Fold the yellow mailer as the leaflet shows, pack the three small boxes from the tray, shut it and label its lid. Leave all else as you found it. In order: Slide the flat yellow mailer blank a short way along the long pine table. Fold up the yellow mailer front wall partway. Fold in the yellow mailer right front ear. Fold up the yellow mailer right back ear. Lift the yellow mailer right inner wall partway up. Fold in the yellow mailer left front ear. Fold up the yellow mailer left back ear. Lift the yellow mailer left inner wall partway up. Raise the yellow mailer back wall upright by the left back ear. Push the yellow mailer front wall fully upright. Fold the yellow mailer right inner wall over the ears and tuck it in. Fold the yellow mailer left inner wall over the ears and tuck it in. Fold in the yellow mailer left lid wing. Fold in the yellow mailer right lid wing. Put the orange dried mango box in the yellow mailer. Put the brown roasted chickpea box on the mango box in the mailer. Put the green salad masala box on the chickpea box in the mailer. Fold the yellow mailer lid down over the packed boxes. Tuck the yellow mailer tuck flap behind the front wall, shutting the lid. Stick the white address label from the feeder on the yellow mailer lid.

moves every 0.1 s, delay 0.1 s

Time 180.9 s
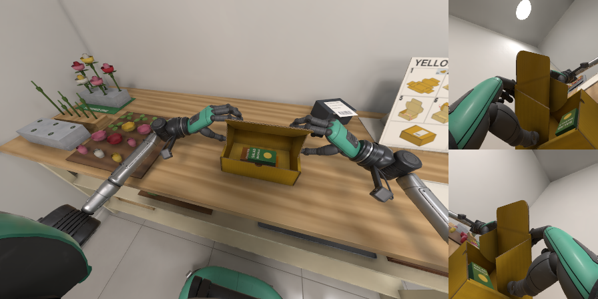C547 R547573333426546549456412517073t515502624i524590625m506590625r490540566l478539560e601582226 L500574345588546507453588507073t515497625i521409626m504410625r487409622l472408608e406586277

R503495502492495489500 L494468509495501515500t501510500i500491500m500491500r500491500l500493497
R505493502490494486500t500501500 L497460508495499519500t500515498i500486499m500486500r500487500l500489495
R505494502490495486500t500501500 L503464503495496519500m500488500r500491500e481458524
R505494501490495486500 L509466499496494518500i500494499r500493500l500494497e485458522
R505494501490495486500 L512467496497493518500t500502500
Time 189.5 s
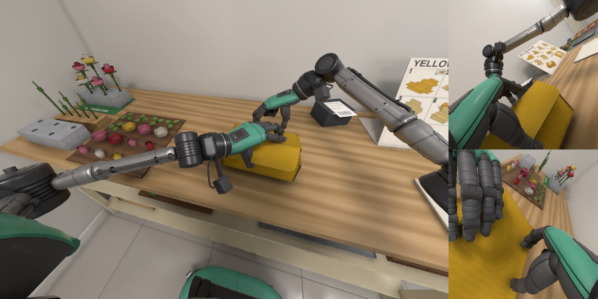C547 R533580358495600497405496532064t512509625i521585625m506590625r490541564l479539558e585548278 L523577324556579526429561466096t517511622i521396625m504394625r487393622l472396602e396564290

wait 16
Lt495497501
hold
hold
hold
Lt494494501
hold
hold
hold
hold
hold
hold
hold
hold
R500514498 L503500509500502501500
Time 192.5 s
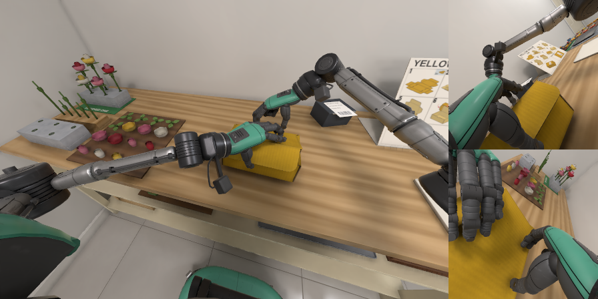C547 R533580358495600497405496532064t512509625i521585625m506590625r490541564l479539558e585548278 L523577324556579526429561466096t517512622i521396625m504394625r487393622l472396602e396564291

R500513498 L504500512500503502500
R500512498 L504500514500503502500
R499512498 L504500514500503502500
R499511498 L504499514
R499511498r500500501l500500501 L503499513500503501500
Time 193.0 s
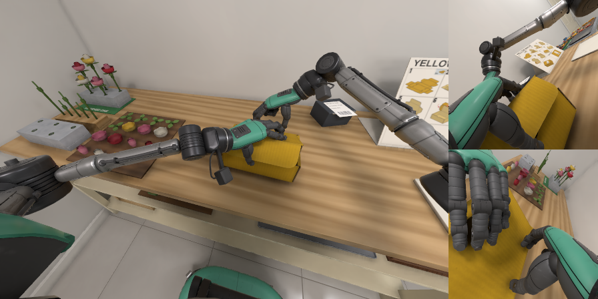C547 R533580358494600497405495532066t512507625i521586625m506590625r490541564l479539558e585548278 L524578328554581523426559468096t518512622i521396625m504394625r487393622l472396602e397561293

L502499510500502501500
Li500499499
hold
hold
hold
L500499504
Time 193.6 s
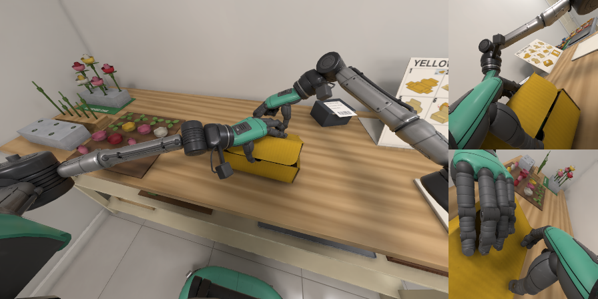C547 R533580358494600497405495532068t513506625i522586625m506590625r490541565l478539559e586548278 L525578330554581522425559468096t518511622i521395624m504394625r487393622l472396602e398560295

hold
Lt493496500i500498499
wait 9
Li500497499
hold
hold
Li500500499
Li500502500
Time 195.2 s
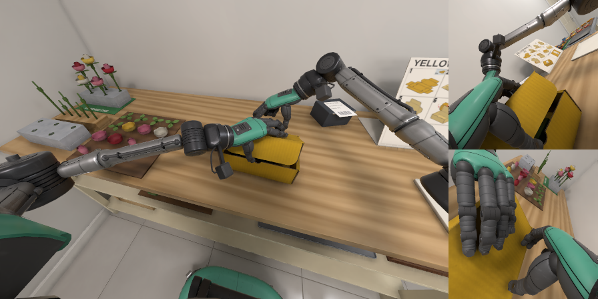C547 R533580358494600497405495532070t514504625i522589625m506590625r490541565l478539559e585548278 L525578330554581522425558468096t518510622i521392623m504394625r487393622l472396602e398560295

hold
Li500501501
Li500502501
Li500501501
hold
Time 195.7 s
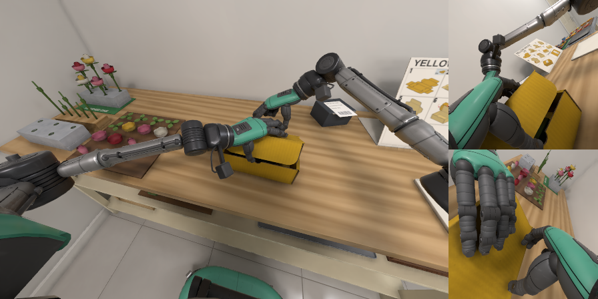C547 R533580358494600497405496532071t514504625i522590625m506590625r490541565l478539559e585548278 L525578330554581522425558468096t518510622i521394624m504394625r487393622l472396602e398559295

hold
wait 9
Li500501500
hold
hold
Li501501501
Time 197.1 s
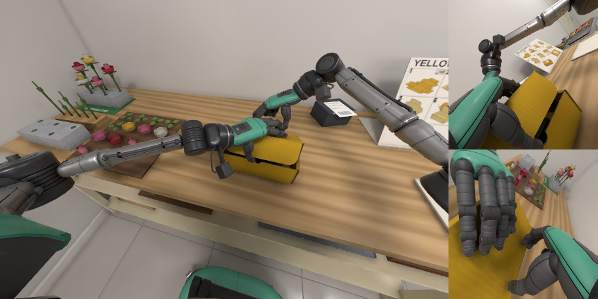C547 R533580358494600497405496532071t514504625i522590625m506590625r490541565l478539559e585548278 L525578330554581522425558468096t518510622i521394624m504394625r487393622l472396602e398559295

hold
hold
hold
Li500502500
hold
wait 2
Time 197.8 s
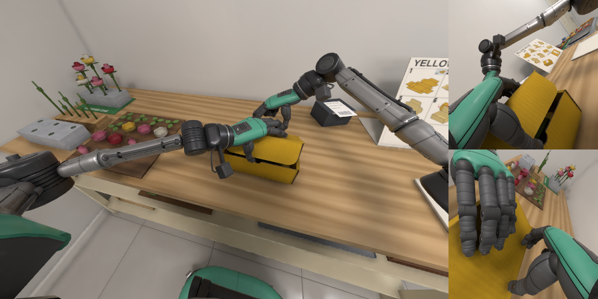C547 R533580358494600497405496532071t514504625i522590625m506590625r490541565l478539559e585548278 L525578330554581522425558468096t518510622i521394624m504394625r487393622l472396602e398560295

R499509501499494498500 L503494506499502505500i500503501
R499508503499489498500t501498500i502501501m500501501 L506490509497503510500i500505502
R499507504499487498500t501497500i502502501m500502501r500500501 L508489511496504514500i500507502
R499508503498487497500m500502500l501500501 L509492510495505516500i500509503
R498508500498491497500i502502501 L509495508495505516500i501512503
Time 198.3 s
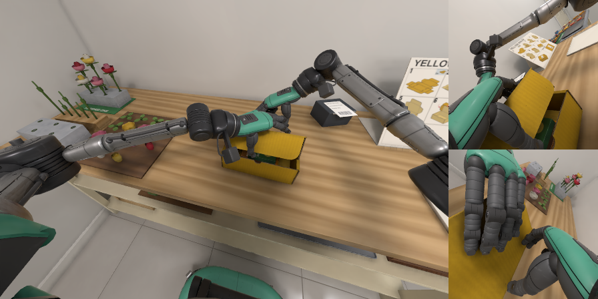C547 R533580359494600496402495520075t515502625i520592625m506592626r490541565l478539559e582547280 L527575332544589516417547468096t518510622i520393623m504394625r487393622l472396602e402554300

R498509498 L507498506496505514500i501513504
Ri504502500 L507501506496504513500i502514504
Ri504502500 L506501507497504512500i501501501
R499508499 L504503505498503509500i501496499
R498508499i505501500 L502506501499503506500i501494498
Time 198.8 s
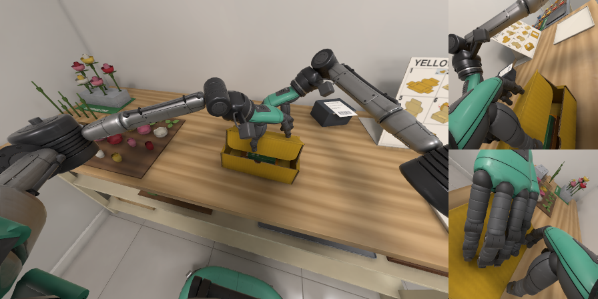C547 R533581360496600495401496516077t515501625i521593625m506593625r490541566l479539560e578545282 L529576334525597507408526471096t516510622i521403627m504394625r487393622l472396602e412548308

R498509498i505500500 L500507498499502504500i501495498
R498509498i506500500 L500507497499501504500i501496498
R499510498 L500507497499500504500i501499500
R499510498 L500507496500498504500i501502501
Ri505500500 L501510493501493505500i502504501
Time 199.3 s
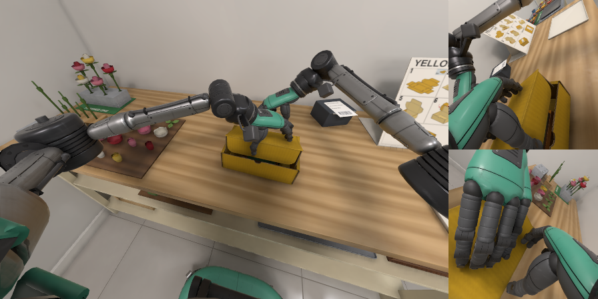C547 R533581360495600495401496516077t515501625i523593625m506593625r490541566l479539560e578546282 L529579332520598506407521471096t516509622i520396624m504394625r487393622l472396602e414548309

R499509498 L502512490502488506500i502505501
L503512490502486506500i501506502
R499504498 L503512492503488506500i500506502
R499497498 L502513494503493505500t499499500i500506502
R499490499i498499501 L501513496502496504500t502503501i500506501
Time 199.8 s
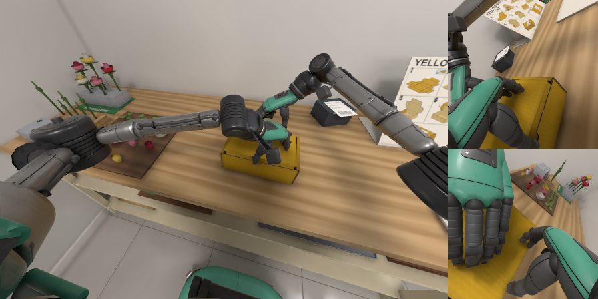C547 R533583359497600495401498515077t515501625i528593625m506593625r490541566l479539560e578546281 L529585328510599512413514454096t511508622i522400626m504394625r487393622l472396602e417549309

R499484500i496500500 L500511498t503504501i500506501
R499485500 L500508499t503504501
R499491500i498500500 L499509499i500507502
Li500508502
R501500501 Lt501500500
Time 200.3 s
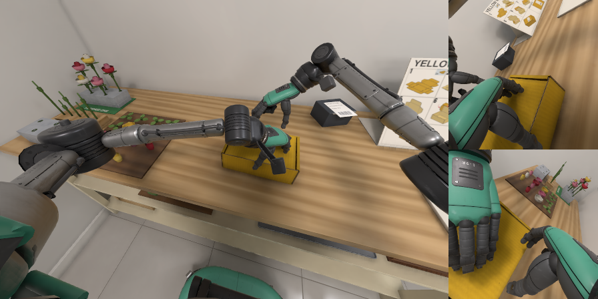C547 R533578359497600495401498515077t515501625i524593625m506593625r490541566l479539560e578544282 L530588328509598515414515452096t514512623i521400626m504393625r487393622l472396602e419551310

L500507501498500503500
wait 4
R501501501
R501501502
hold
Li501508502
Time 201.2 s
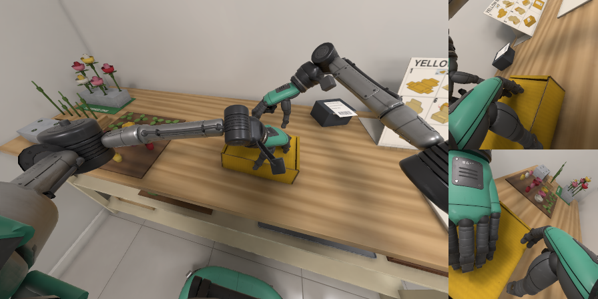C547 R533578359497600495401498514077t515501625i524593626m506593625r490541566l479539560e578544283 L530588328509598515414515452096t515512623i520401626m504394625r487393622l472396602e419551310

hold
hold
R511483497t500503500i500495500m500494501 L498484501t500492502i501508501m500506500r500505500l500504502e502486505
R522466494501500501500t500509500i500490500m500489501e517486494 L493463502t500487502i501510500m500511500r500511500l500508504
R536464492503503502500t500510500i500489500m500488500e529488487 L478456506t500485501i500507499m500512500r500511500l500508504
R543476490504507504500t500510500i500489500m500488500 L461468510499501501500t500490500i500504498m500512500r500511500
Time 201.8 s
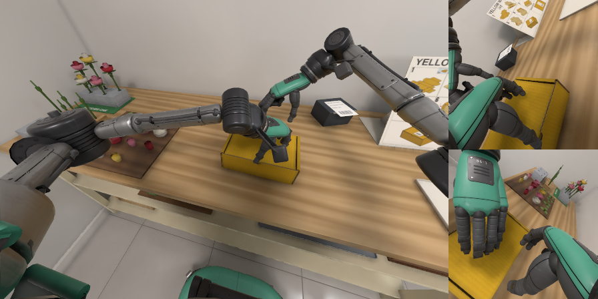C547 R539569358497600496401497515065t515506625i524586626m506585626r490541566l479539560e580541281 L527579328507599514413513452084t515504625i521410627m504401625r487401622l472401605e418546310

R543491493506511506500t500509500i500491500m500494500 L455481518499505502500i500506499m500512500r500511500l501505503
R538498498508513508500t500508500i500495500m500495500 L462487525498511503500t500497498i500509499m500512500r500511500l501509503
R535504501509515509500t500502500i500496500 L474493529497516503500t500492499i500512500m500512500r500511500l500512503
R534505502510515509500t500503500 L485496530496519503500t500488500i500512500m500512500r500512500l500510501
R533505501510515508500t500505499i499496499m500496499r500500499l500500499 L492498530497520503500t500488500i500512500m500512500r500512500l499507499
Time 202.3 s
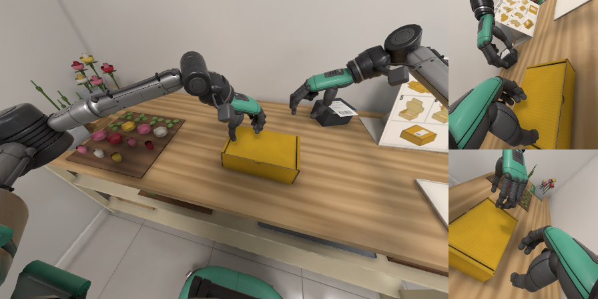C547 R559565356485598511408482534044t515517625i524576626m506576626r490541566l479539560e598545269 L509571339506599510406509467056t515492624i521422625m504420625r487418622l473417611e404540305

R532505501509515508500t500502500i499500500m501500500r500499500l500499500 L494498528497520504500t500489500i500511500m500512500r500512500
R532505501509514509500i500501500e519512470 L493499528497520504500t500490500i500505500m500507500r500511500l500507499
R532505501510514509500m500502500e517511470 L493499529497520504500t500490500i500504500m500505500r500506500l500511500
R532506501510515508500t500499500 L494500529497520504500t499500500i500501500m500501500r500504500l500511500
R531505502509515509500l500501500 L495498526497519503500t500492498i500508498m500505499l500507500
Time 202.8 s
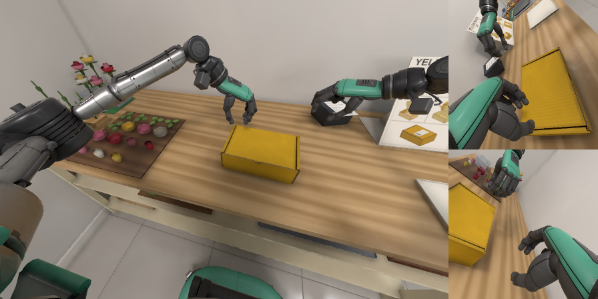C547 R575567358476591533423462551042t515519625i524575625m506575625r490540566l479538560e609553253 L506570354502600502400502501027t515476624i521434625m504433625r487433622l472428609e413541309

R531505502509515509500r500501500 L496499517498512502500t500499500i500501500m500502500l500501500
R532505501510514508500 Lt500496500l500501500
R531505500510514508500 Lt500498501
R531505501510515509500 Lt501489498i500505499m500503499
R531505502510515509500 Lt500499500i500499500m499500500
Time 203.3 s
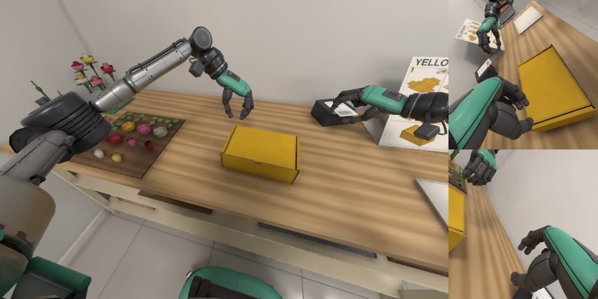C547 R591570359474580554446442560042t515518625i524575625m506575625r490541566l479539560e613559240 L505570359500600499401500516021t515472624i521436625m504435625r487435622l472433609e421540312

R530506502510515508500 L500500500i500499500
R530506502509515508500e498512485 Lt499504501
R530505502509515508500e495514488 Lm500499500
R531505502510515508500e492518491
R530507503510514509500
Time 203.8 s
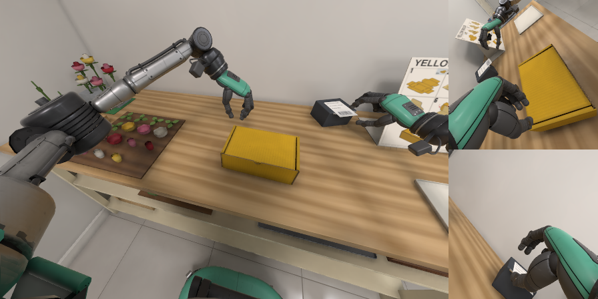C547 R608572361480566573472425560042t515518625i524575625m506575625r490541566l479539560e612566231 L505570359500600500401500515020t515471624i521436625m504435625r487435622l472433609e421540312

R529510506510514508500
R526516511509513507500
R516529520506509505500
R504537526
R497527520
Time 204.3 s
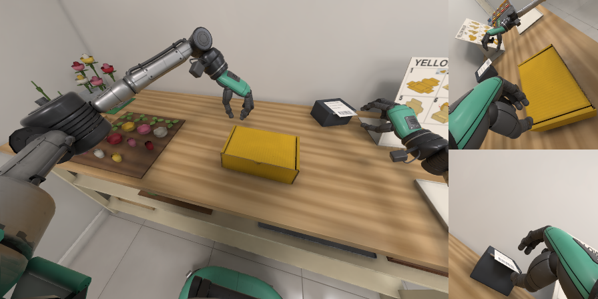C547 R620581368488553584493415552042t515518625i524575625m506575625r490541566l479539560e602579235 L504570359500600500401500515021t515471624i521436625m504435625r487435622l472433609e421540313

R497510508500501500500
R500500500
hold
hold
hold
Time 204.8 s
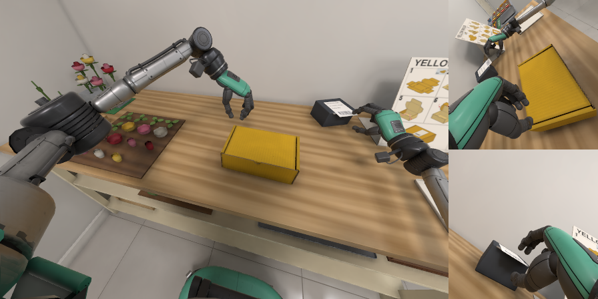C547 R619586371489552584494415552042t515518625i524575625m506575625r490541566l479539560e596582242 L504570359500600500401500515021t515471624i521436625m504435625r487435622l472433609e421540313

R499499500
hold
hold
hold
hold
R499501512t500506500i500495500m500495500
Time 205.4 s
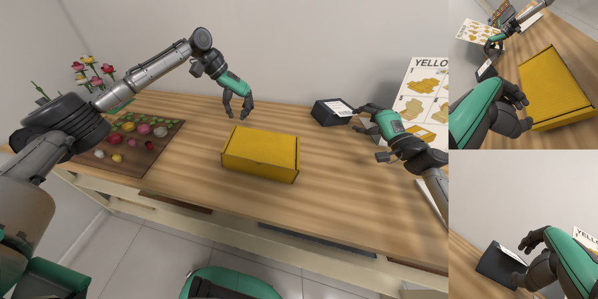C547 R619586371489553584494415552042t515518625i524575625m506575625r490541566l479539560e596582241 L505570359500600500401500515021t515471624i521436625m504435625r487435622l472433609e421540312

R498503524
R497502526i500495500m500495500
R498501518t500505500i500494500m500495500
R499499513t500505500i500495500m500495500
R499499511t500505500i500494500m500495500
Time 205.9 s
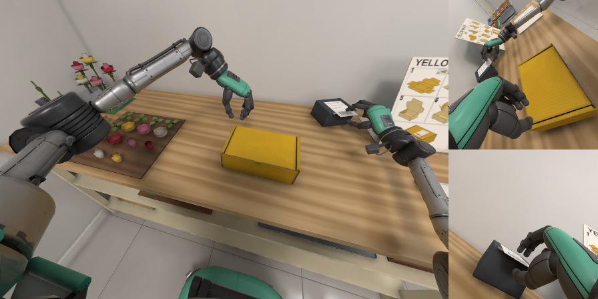C547 R618587380489553584494415552028t515525625i524568626m506569625r490541566l479539560e593578251 L505570359500600500401500515021t515471624i521436625m504435625r487435622l472433609e421540312

R499499507t500505500i500494500m500495500
Rt500505500i500494500m500495500
Rt500505500i500494500m500495500
Rt500505500i500494500m500495500
Rt500506500i500494500m500495500
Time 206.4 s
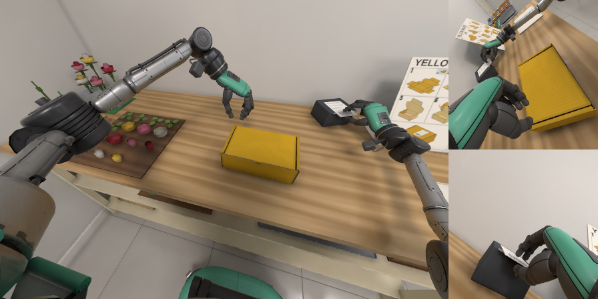C547 R618587383489553584494415552013t515533625i524559626m506561625r490541566l479539560e591576255 L504570359500600500401500515021t515471624i521436625m504435625r487435622l472433609e421540312

Rt500506500i500494500m500495500
Rt500506500i500494500m500495500
Rt500506500i500496500m500495500
Ri499499499m500495500
Rt500506498i499495498m500499499
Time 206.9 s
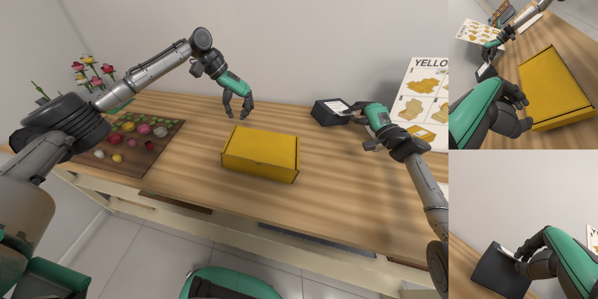C547 R618586383489552584494415552002t516538626i525554627m506555626r490541566l479539560e591577255 L505570359500600500401500515021t515471624i521436625m504435625r487435622l472433609e421540313

Rt500511496i498492497m500496497r500500498l500500498
Rt501516493i498489496m500494495r500500497
R500499501t501515494i497489496m500493496l501500497
R500491499r500500497e508498494
R500480496t501513495r500500497l501501498
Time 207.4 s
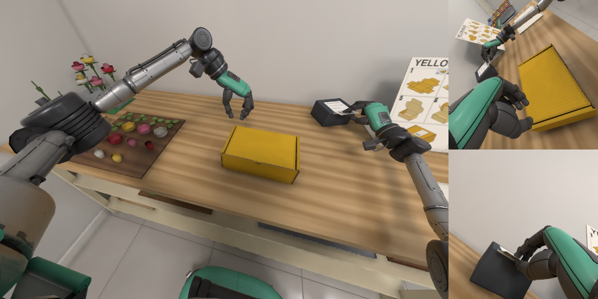C547 R618586383489552585494415552000t516542624i525553626m507554624r490540563l479539557e591576256 L505570359500600500401500515021t515471624i521436625m504435625r487435622l472433609e421540312

R501463491l500500498
R500450487m499494497r500500497l500500498
R494448483500501499500
R486454481499503500500r500500497l500501498
R475471480499504500500
